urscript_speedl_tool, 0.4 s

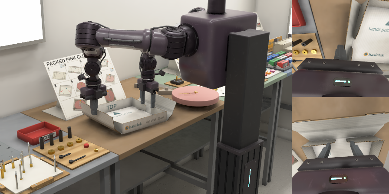R 16 747 2012, 0 100 0, 65 0 -76, 64. L -224 712 1801, -1 100 0, 76 1 65, 0. Base. Camera 802, 0 33 94, 100 -1 0

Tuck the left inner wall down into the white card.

speedl(in_tool([0.000, 0.000, 0.000, 0.00, 0.00, 0.00]), a=5) # right
rq_move(79) # right
speedl(in_tool([0.000, 0.074, 0.003, 0.00, 0.00, 0.00]), a=5) # left
rq_move(139) # left
set_base([0.000, 0.000, 0.000])
